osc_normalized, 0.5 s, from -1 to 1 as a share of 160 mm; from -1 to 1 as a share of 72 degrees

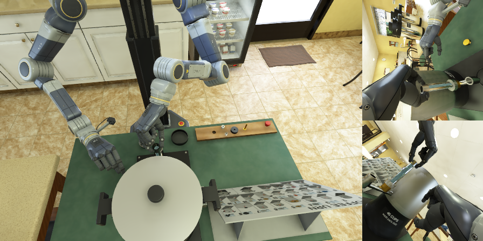R 568 -82 186, 68 41 -61, 39 50 77, 30, tips 15 15 124, 15 78 125, 7 44 74, -10 40 66, -21 39 59. L 540 52 282, 55 23 -81, -39 92 -1, 9, tips 15 -30 124, 16 -64 126, 7 -45 62, -10 -43 56, -22 -42 51. Base. Camera 830 113 807, -59 4 -81, 10 100 -2

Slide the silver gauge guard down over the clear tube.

[0.000, 0.000, 0.000, 0.000, 0.000, 0.000, 0.37, 0.000, 0.000, 0.000, 0.000, 0.000, 0.000, 0.000, 0.000, 0.000, 0.000, 0.000, 0.000, 0.000, 0.000, 0.000, 0.001, 0.004, -0.003, 0.000, 0.000, 0.000, 1.00, 0.000, 0.000, 0.000, 0.000, 0.000, 0.000, 0.000, 0.000, 0.000, 0.000, 0.000, 0.000, 0.000, 0.000, 0.000, 0.000, 0.000, 0.000]
